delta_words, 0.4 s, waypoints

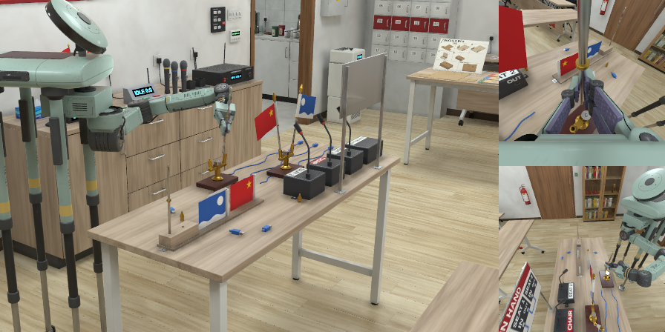R -86 611 2375, 9 40 -91, -97 -16 -16, 6. Base. Camera 1625, 0 31 95, 100 -1 0

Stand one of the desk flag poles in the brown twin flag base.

R right 12 up 6 away 64 tipnear 1 ccw 1 tipleft 1 close 6 B500500500
